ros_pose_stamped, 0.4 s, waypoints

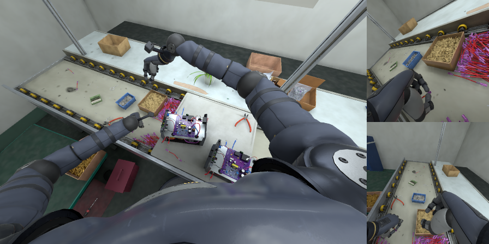R 630 42 314, -22 39 -89, 87 49 0, 8, tips 15 31 125, 15 64 125, 7 44 75, -10 40 66, -21 39 59. L 548 154 55, 3 -7 -100, -97 -23 -1, 0, tips 18 -36 106, 19 -54 107, 7 -45 66, -10 -42 58, -22 -41 53. Base. Head -13 60. Camera 116 -16 730, 49 -11 -86, -23 -97 0
right_pose: {position: {x: 0.6302, y: 0.0420, z: 0.3135}, orientation: {x: -0.493, y: -0.839, z: -0.118, w: 0.199}}
right_gripper: {position: 0.0076}
right_thumb: {thumb_x: 0.0154, thumb_y: 0.0312, thumb_z: 0.1246}
right_index: {index_x: 0.0153, index_y: 0.0638, index_z: 0.1254}
right_middle: {middle_x: 0.0066, middle_y: 0.0437, middle_z: 0.0747}
right_ring: {ring_x: -0.0099, ring_y: 0.0400, ring_z: 0.0659}
right_little: {little_x: -0.0211, little_y: 0.0394, little_z: 0.0593}
left_pose: {position: {x: 0.5479, y: 0.1544, z: 0.0547}, orientation: {x: 0.783, y: -0.621, z: 0.033, w: 0.018}}
left_gripper: {position: 0.0000}
left_thumb: {thumb_x: 0.0176, thumb_y: -0.0360, thumb_z: 0.1061}
left_index: {index_x: 0.0189, index_y: -0.0542, index_z: 0.1073}
left_middle: {middle_x: 0.0065, middle_y: -0.0447, middle_z: 0.0656}
left_ring: {ring_x: -0.0104, ring_y: -0.0416, ring_z: 0.0584}
left_little: {little_x: -0.0217, little_y: -0.0407, little_z: 0.0527}
base: {forward: 0.0000, left: 0.0000, turn_left: 0.000}
head: {pan: -0.229, tilt: 1.041}

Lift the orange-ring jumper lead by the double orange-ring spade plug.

right_pose: {position: {x: 0.6301, y: 0.0427, z: 0.3139}, orientation: {x: -0.493, y: -0.839, z: -0.118, w: 0.199}}
right_gripper: {position: 0.0079}
right_thumb: {thumb_x: 0.0156, thumb_y: 0.0312, thumb_z: 0.1246}
right_index: {index_x: 0.0148, index_y: 0.0643, index_z: 0.1253}
right_middle: {middle_x: 0.0066, middle_y: 0.0437, middle_z: 0.0748}
right_ring: {ring_x: -0.0101, ring_y: 0.0393, ring_z: 0.0652}
right_little: {little_x: -0.0216, little_y: 0.0390, little_z: 0.0593}
left_pose: {position: {x: 0.5524, y: 0.1499, z: 0.2023}, orientation: {x: 0.783, y: -0.594, z: 0.157, w: 0.093}}
left_gripper: {position: 0.0005}
left_thumb: {thumb_x: 0.0178, thumb_y: -0.0389, thumb_z: 0.1048}
left_index: {index_x: 0.0198, index_y: -0.0524, index_z: 0.1061}
left_middle: {middle_x: 0.0065, middle_y: -0.0442, middle_z: 0.0659}
left_ring: {ring_x: -0.0106, ring_y: -0.0418, ring_z: 0.0582}
left_little: {little_x: -0.0214, little_y: -0.0406, little_z: 0.0525}
base: {forward: 0.0000, left: 0.0000, turn_left: 0.001}
